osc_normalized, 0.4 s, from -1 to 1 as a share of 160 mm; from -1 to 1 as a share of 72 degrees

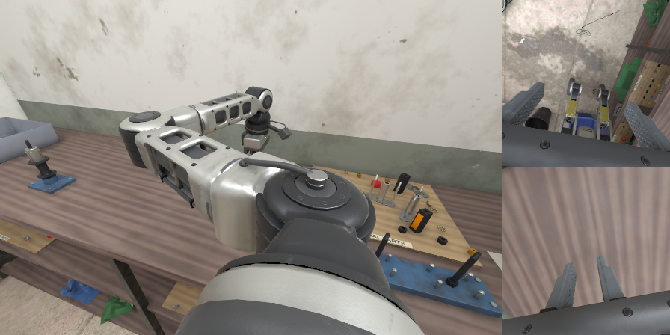R 192 -614 121, 0 0 -100, 5 100 0, 29. L 452 108 357, 0 0 -100, 0 -100 0, 110. Base. Head -74 32. Camera 64 -86 454, 23 -82 -52, -96 -27 0

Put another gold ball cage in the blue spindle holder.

[0.000, 0.000, 0.000, 0.000, 0.000, 0.000, 0.46, 0.000, 0.000, 0.000, 0.000, 0.000, 0.000, -1.00, -0.098, 0.000, -0.001, 0.000, 0.000]
